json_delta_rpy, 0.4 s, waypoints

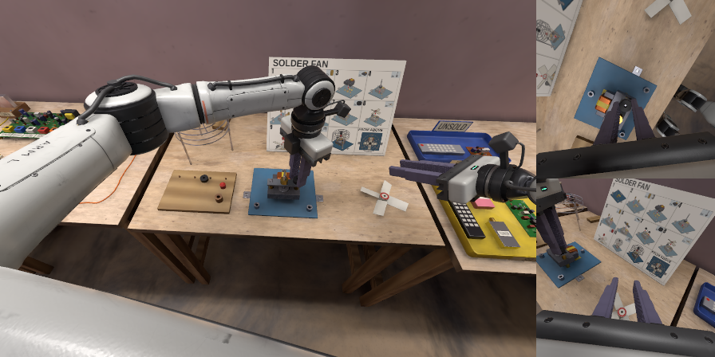R 587 -227 138, 58 58 -57, 71 -70 0, 32. L 527 26 95, -1 0 -100, -71 -70 0, 24. Base. Head 13 51. Camera 143 18 561, 61 14 -78, 23 -97 0

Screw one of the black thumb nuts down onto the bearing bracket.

{"right": {"position": {"x": 0.4, "y": 0.0, "z": -0.2}}, "left": {"position": {"x": 1.5, "y": -1.9, "z": -0.9}, "rotation": {"roll": -0.2, "pitch": -0.3, "yaw": 0.3}, "grip": 0.27}, "base": {"forward": -0.1, "left": 0.0, "turn_left": 0.0}, "head": {"pan": -0.1, "tilt": 0.0}}
